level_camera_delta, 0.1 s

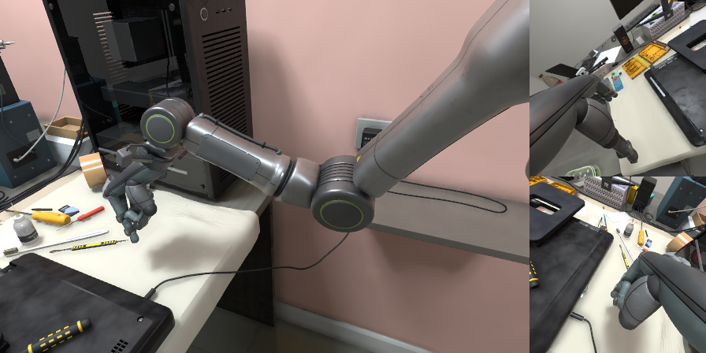R -273 433 494, 5 95 -31, -90 17 39, 0, tips 25 52 96, 21 56 148, 7 51 88, -12 48 79, -27 46 71. L -500 256 -183, 0 100 0, 94 0 -33, 114, tips 18 13 147, 25 -124 148, 5 -124 149, -15 -125 145, -33 -123 122. Camera 522, -2 52 85, 100 3 0

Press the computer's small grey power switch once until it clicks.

done
